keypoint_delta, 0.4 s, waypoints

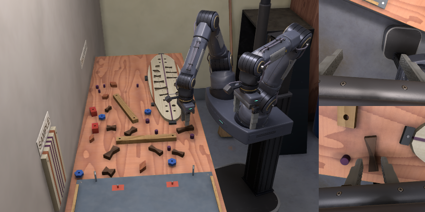R 107 1018 1429, 0 100 0, -34 0 94, 34. L 304 771 1101, 0 100 0, -33 0 95, 110. Base. Camera 1080, -1 54 84, 100 2 0

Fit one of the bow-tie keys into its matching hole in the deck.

R502539501498501499498501499 L500500500500500500500500500 B500500500
